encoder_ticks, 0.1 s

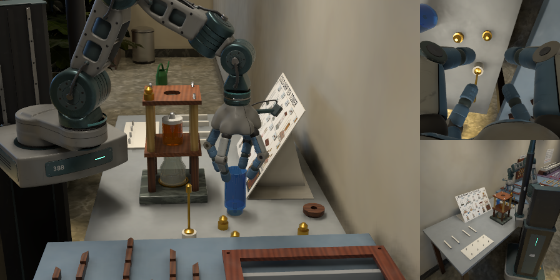R joints -13 -29 18 109 0 53 108, 491 282 926, 0 -1 -100, 41 -91 1, 62, tips 0 -40 157, 40 0 158, 0 41 158, -40 0 157. Torso joints 583. Base. Camera 1445 -501 1459, -75 56 -35, 60 80 0
1899,1712,2257,3288,2053,2653,3278,62,0,-40,157,40,0,158,0,41,158,-40,0,157,583,0,0,2048

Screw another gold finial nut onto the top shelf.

1905,1699,2313,3306,2048,2572,3205,61,0,-40,157,40,0,157,0,41,158,-40,0,157,583,0,0,2048
